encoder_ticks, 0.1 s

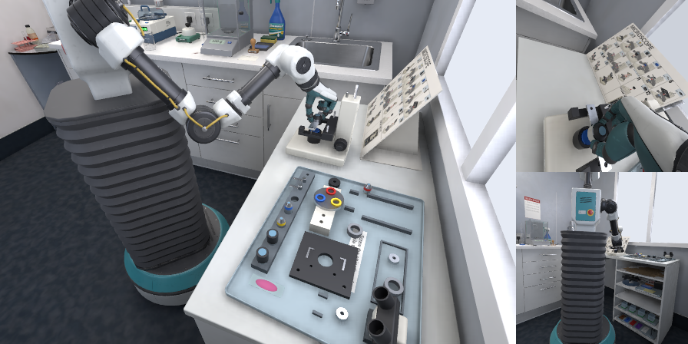R joints 29 16 97 14 -88 4, 559 -322 946, -1 0 -100, 100 -4 -1, 18, tips 16 24 124, 15 68 126, 7 45 62, -10 43 56, -22 41 51. Torso joints 373. Base. Camera 66 -963 1382, 30 70 -65, 91 -41 -3
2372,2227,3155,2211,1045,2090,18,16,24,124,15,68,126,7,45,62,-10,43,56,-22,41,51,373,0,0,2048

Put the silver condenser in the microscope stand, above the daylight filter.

2366,2222,3148,2203,1058,2093,3,18,45,117,18,47,119,7,45,62,-10,43,56,-21,41,52,374,0,0,2048
